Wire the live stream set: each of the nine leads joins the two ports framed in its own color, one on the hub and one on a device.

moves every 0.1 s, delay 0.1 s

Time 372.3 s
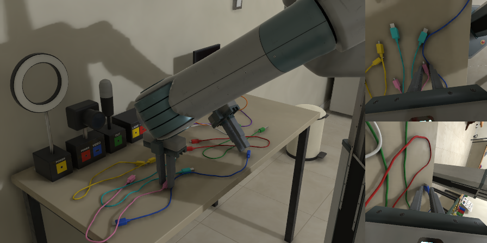C524 R558660548548567443545426450021e604582598 L490664497503600503581500441022e495566415

R496465505522500520500e529468518 L501486499
R498464503525499523500e532470514 L501477499
R499465501526499525500e534478505 L501470499501500500506
R499471499525500524500e538495489 L501466499
R499478498522500522500e541512473 L501467499
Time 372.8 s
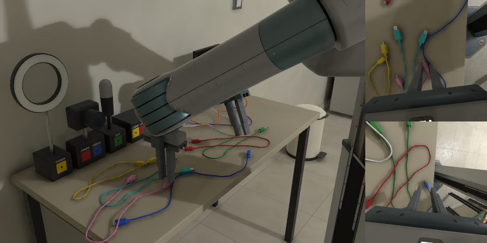C524 R556646551526592469562460433030e616570605 L490658497502600504581500441028e493563414

R499486499518501518500e536519467 L501472499
R500491500513500513500e528517471 L501479499
R500495500508500507500 L500487500
R500498500
hold
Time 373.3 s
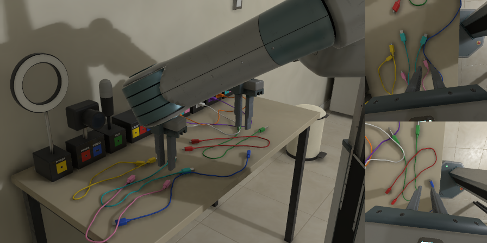C524 R556640551502600492568493427030e630575594 L490648497502600504581501441028e490558412

L501499499
hold
hold
hold
hold
